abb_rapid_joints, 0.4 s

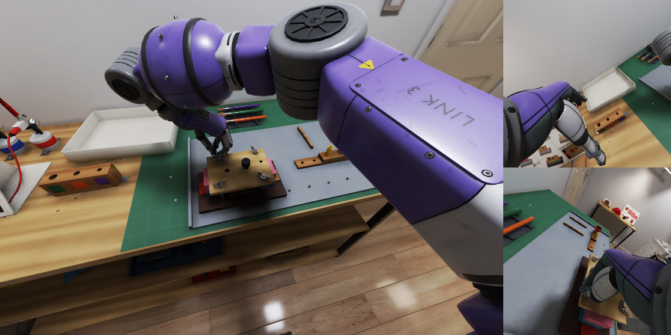R joints 129 -4 -107 61 93 -113 159, 542 -10 103, 1 0 -100, -14 -99 0, 0, tips 11 43 123, 20 42 122, 4 59 125, -12 55 122. L joints 142 75 -73 106 87 -93 30, 478 353 327, 0 0 -100, -100 0 0, 96, tips 15 12 123, 21 -106 124, 4 -106 125, -13 -107 122. Torso joints 385. Base. Head -14 48. Camera 178 -18 422, 65 -16 -74, -24 -97 0
T_ROB_R: MoveAbsJ [128.5,-3.9,-107.2,61.3,93.2,-113.4,158.7], vmax, fine, tool0;
T_ROB_R: g_MoveTo 0.0;
T_ROB_R: Set_thumb [10.8,42.9,122.8];
T_ROB_R: Set_index [20.0,42.3,122.4];
T_ROB_R: Set_middle [4.0,58.7,125.0];
T_ROB_R: Set_ring [-12.4,54.9,121.7];
T_ROB_L: MoveAbsJ [141.6,75.2,-73.4,106.1,86.8,-92.9,30.2], vmax, fine, tool0;
T_ROB_L: g_MoveTo 96.0;
T_ROB_L: Set_thumb [15.1,12.0,123.1];
T_ROB_L: Set_index [21.1,-105.7,124.2];
T_ROB_L: Set_middle [4.0,-106.2,125.3];
T_ROB_L: Set_ring [-12.5,-106.9,121.5];
Set_torso [384.9];
Set_base [0.0,0.0,0.0];
Set_head [-14.0,48.0];

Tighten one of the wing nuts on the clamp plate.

T_ROB_R: MoveAbsJ [128.9,-7.4,-112.4,48.3,107.5,-115.4,171.7], vmax, fine, tool0;
T_ROB_R: Set_thumb [19.4,72.7,107.6];
T_ROB_R: Set_index [19.2,31.7,116.4];
T_ROB_R: Set_middle [4.7,48.7,120.6];
T_ROB_R: Set_ring [-11.5,49.9,119.7];
T_ROB_L: MoveAbsJ [141.9,75.2,-73.2,106.0,87.0,-93.3,30.2], vmax, fine, tool0;
Set_torso [383.0];
Set_base [-0.1,-0.1,0.0];
